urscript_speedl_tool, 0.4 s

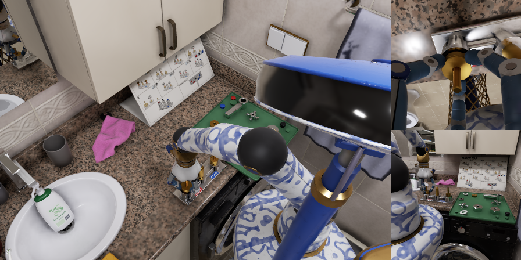R -18 1006 585, 0 100 0, 99 0 14, 31, tips 0 -23 146, 24 7 146, -16 15 146. Base. Camera 1071, 1 77 64, 100 -1 0

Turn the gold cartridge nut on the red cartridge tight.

speedl(in_tool([0.000, -0.001, -0.002, 0.00, 0.01, 0.01]), a=5)
rq_move(191)
set_thumb([0.000, -0.053, 0.022])
set_index([0.070, 0.027, 0.037])
set_middle([-0.055, 0.048, 0.037])
set_base([0.000, 0.000, 0.000])
